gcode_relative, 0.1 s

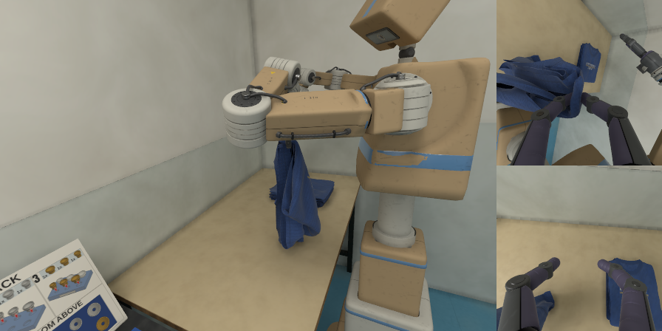R 542 -220 440, 64 4 -77, 5 -100 -1, 58, tips 0 -38 146, 0 37 147. L 344 37 484, 22 -67 -71, 23 -67 71, 2, tips 0 8 146, 0 -11 147. Base. Camera 32 858 692, 48 -82 -31, -87 -48 -9

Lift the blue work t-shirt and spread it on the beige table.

T1 G91 G1 X-0.5 Y-0.7 Z-1.0 A0.7 B0.4 C-0.2 S59.9
T2 G91 G1 X0.3 Y1.1 Z1.1 A0.2 B0.5 C0.7 S0.0
